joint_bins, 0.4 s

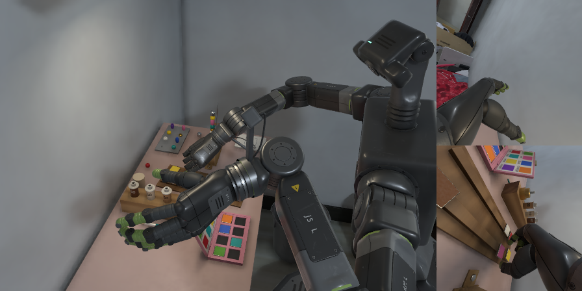R joints 80 33 -82 99 49 -43 -20, 597 -27 37, 62 -8 -78, 12 99 0, 25, tips 15 19 124, 15 74 125, 7 44 74, -10 40 66, -21 39 59. L joints 14 94 32 133 40 -97 150, 445 468 417, 96 8 -25, 8 -100 1, 96, tips 15 12 123, 21 -106 124, 4 -106 125, -13 -107 122, -28 -104 102. Torso joints 183. Base. Camera 204 805 824, 27 -75 -60, -93 -36 3

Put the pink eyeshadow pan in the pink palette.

127 128 123 126 123 133 132 65 128 128 128 128 128 128 128 128 128 128 128 128 128 128 128 128 128 128 128 128 128 128 255 128 128 128 128 128 128 128 128 128 128 128 128 128 128 128 128 128 128 128
